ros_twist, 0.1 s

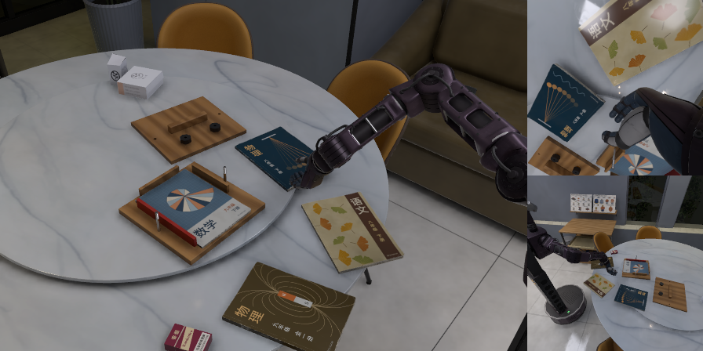R 319 -629 128, 24 -92 -30, -7 29 -95, 24, tips 13 21 104, 18 57 105, 3 57 105, -11 58 102, -23 59 92. Base. Camera 810 392 1020, -28 -72 -63, -94 34 2

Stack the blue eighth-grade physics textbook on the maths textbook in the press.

twist: {linear: {x: 0.000, y: 0.000, z: 0.000}, angular: {x: 0.00, y: 0.00, z: 0.00}}
gripper: {position: 0.024}
thumb: {thumb_x: 0.000, thumb_y: 0.000, thumb_z: 0.000}
index: {index_x: 0.000, index_y: 0.000, index_z: 0.000}
middle: {middle_x: 0.000, middle_y: 0.000, middle_z: 0.000}
ring: {ring_x: 0.000, ring_y: 0.000, ring_z: 0.000}
little: {little_x: 0.000, little_y: 0.000, little_z: 0.000}
cmd_vel: {linear: {x: -0.005, y: 0.021}, angular: {z: -0.42}}
